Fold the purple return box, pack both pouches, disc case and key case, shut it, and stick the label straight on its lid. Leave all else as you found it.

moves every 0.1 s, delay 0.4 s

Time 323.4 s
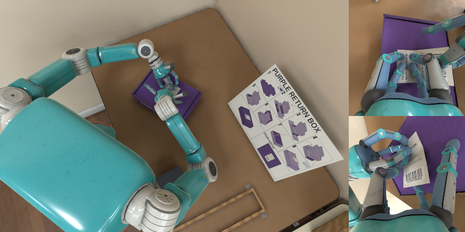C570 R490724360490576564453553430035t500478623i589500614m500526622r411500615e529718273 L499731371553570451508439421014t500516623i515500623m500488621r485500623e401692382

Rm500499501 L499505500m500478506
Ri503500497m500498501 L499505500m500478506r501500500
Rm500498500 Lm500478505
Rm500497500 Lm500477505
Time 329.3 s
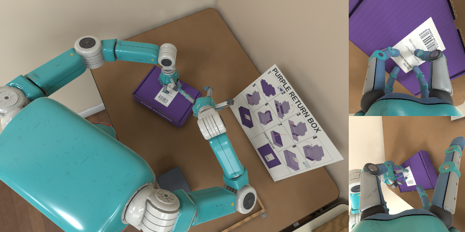C570 R528693340495569573458564436070t500458623i594500611m500541623r407500611e557700251 L497730370502599489454491412048t500529623i528500623m500468625r472500624e423671378

L499505499
hold
R500499500
hold
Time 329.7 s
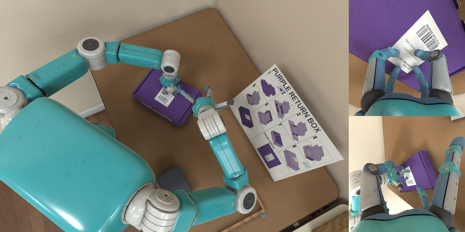C570 R528693340495569573458564436070t500458623i594500611m500541623r407500611e557700251 L496733370497600498446497416044t500529623i528500623m500471623r472500624e426670376

L499505498
L499507498
L499509498
L498510498i501500501m500498502
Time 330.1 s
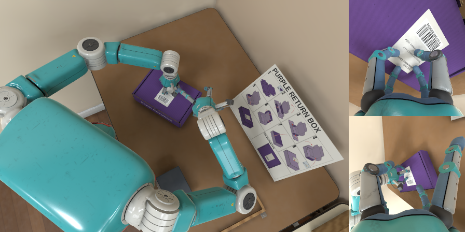C570 R528693340495569573458564436070t500458623i594500611m500541623r407500611e557700251 L496733370498600499445498416043t500529623i528500623m500472622r472500624e426670376

L498511498
L498512497
L497512496
L495512493m500498503
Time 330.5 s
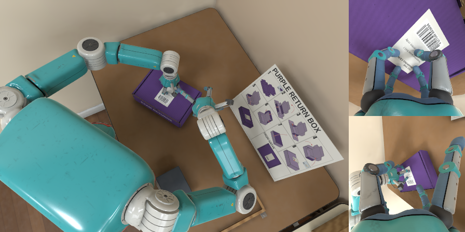C570 R528693340495569573458564436070t500458623i594500611m500541623r407500611e557700251 L497733370498600499445498416043t500529623i528500623m500472622r471500623e426670376

L493512490m500497503
L491512488i502500502
L490512487m500501503
L491513487m500506502
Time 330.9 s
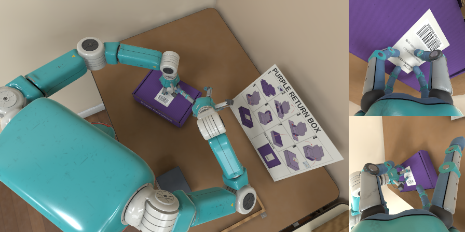C570 R527693340495569573458565436070t500458623i594500611m500541623r407500611e557700251 L496733370499600500445499416043t500529623i528500622m500472622r471500623e426670376

L491513487m500511501
L490513487m500516500
L490512487495500504500m500522499
L491512488m500529497
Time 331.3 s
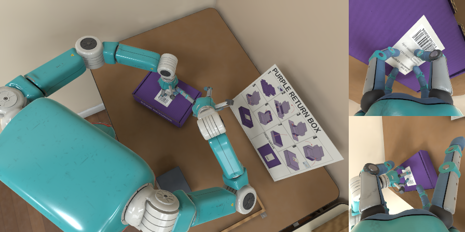C570 R528693340495569573458564436070t500458623i594500611m500541623r407500611e557700251 L495733368500600501445501416054t500529623i529500624m500461624r471500623e424670377

L492512490i499500499m500534496
Lm500538494
Lm500540492
Lm500537490
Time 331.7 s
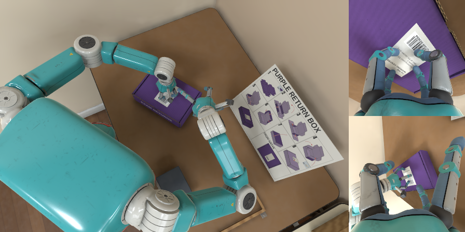C570 R528693340495569573458564436070t500458623i594500611m500541623r407500611e557700251 L493732364501600502446502416066t500529623i530500624m500450625r471500623e422670379

Lm500527491
L497508497t500504500i505500501m500493501r495500500
L497502496t500512500i515500501m500471506r485500500
L496492496t500520500i528500501m500461506r473500500
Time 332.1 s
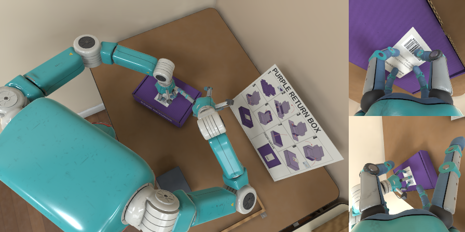C570 R528693340495569573458564436070t500458623i594500611m500541623r407500611e557700251 L492733363500600502446502416047t500529623i529500623m500468624r471500623e422671379

L495475500t500518500i533500500m500468503r470500499
L493462504i518500499m500480500r486500500
L482463510i503500500r498500500
L472468517i496500501m500497500
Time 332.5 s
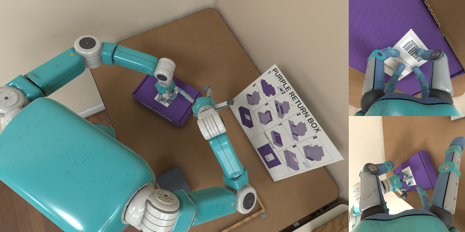C570 R528693340495569573458564436070t500458623i594500611m500541623r407500611e557700251 L492733362498600499445498416032t500531623i528500621m500486619r471500622e422671378

L465475521i495500501m500499500r503500500
L463479522
L463481523
L463480523
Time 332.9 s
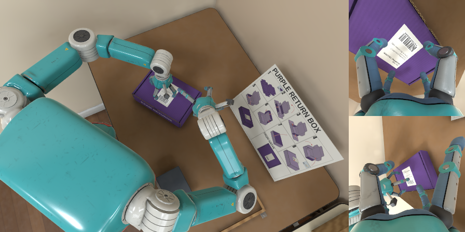C570 R528693340495569573458564436070t500458623i594500611m500541623r407500611e557700251 L487721364497600498445497416089t500551623i557500622m500449623r445500623e418664383

L464481522
L466482521
L474486516
L484490510
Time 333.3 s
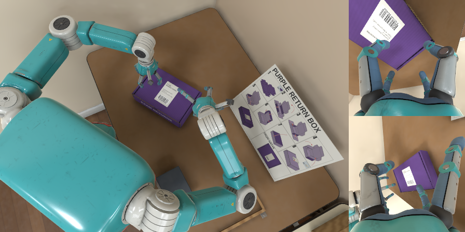C570 R528693340495569573458564436070t500458623i594500611m500541623r407500611e557700251 L474712373497600498446497416090t500551623i552500623m500448623r448500623e402659391

L493495504
hold
L499499499
hold
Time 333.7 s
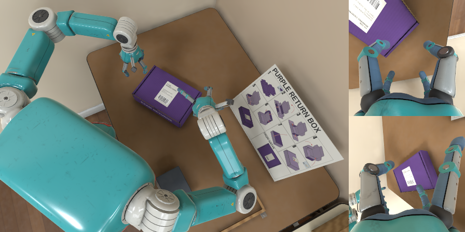C570 R528693340495569573458564436070t500458623i594500611m500541623r407500611e557700251 L457704384497600498445497416090t500551623i552500623m500448623r448500623e387655395

hold
hold
hold
hold
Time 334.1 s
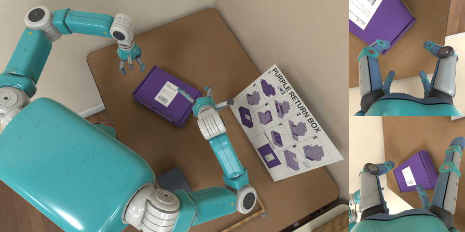C570 R528693340495569573458564436070t500458623i594500611m500541623r407500611e557700251 L456703385497600498446497416090t500551623i552500623m500448623r448500623e385654395

hold
hold
hold
hold
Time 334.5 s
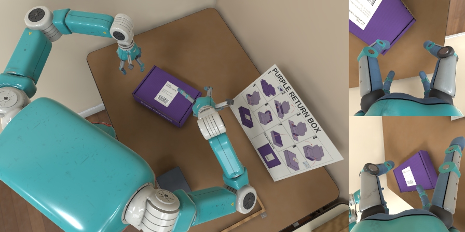C570 R528693340495569573458564436070t500458623i594500611m500541623r407500611e557700251 L456703385497600498446496416090t500551623i552500623m500448623r448500623e386654395

hold
hold
hold
hold
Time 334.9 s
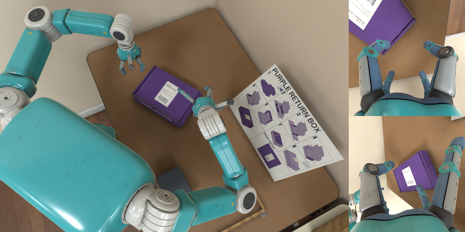C570 R528693340495569573458564436070t500458623i594500611m500541623r407500611e557700251 L456703385497600498446496416090t500551623i552500623m500448623r448500623e386654395

done
